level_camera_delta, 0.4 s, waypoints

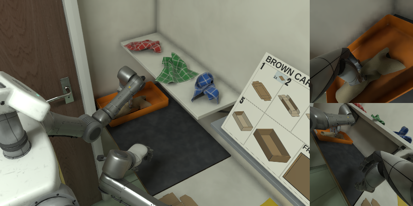R -67 956 781, 12 97 21, 49 -24 84, 41, tips 14 22 135, 25 79 135, 6 79 135, -11 80 131. L -150 1073 1285, 15 95 -28, 45 -31 -84, 1, tips 16 -35 135, 24 -52 135, 8 -52 136, -11 -58 131. Base. Camera 1108, 0 64 77, 100 1 0

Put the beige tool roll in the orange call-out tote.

R500500500500500500499t500500500i500500500m500500500r500500500 L497509506494500497499t504468487i496516493m499509494r500502499 B500500500
